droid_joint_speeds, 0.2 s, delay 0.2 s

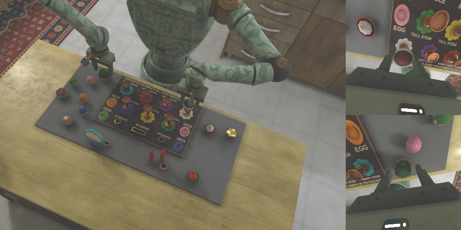R joints 118 41 -129 131 -120 72 69, 382 -180 68, -1 0 -100, -1 -100 0, 64. L joints 89 60 -88 130 111 -105 -77, 403 236 103, 0 0 -100, -1 -100 0, 50. Torso joints 225. Base. Camera 1069 330 1096, -50 -12 -86, -37 92 9

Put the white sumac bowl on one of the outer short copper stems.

[-0.23, 0.00, 0.07, -0.09, -0.19, 0.03, 0.01, 0.41, -0.10, -0.02, -0.02, -0.04, -0.14, 0.07, -0.04, 0.57, -0.001, 0.000, 0.000, 0.00]
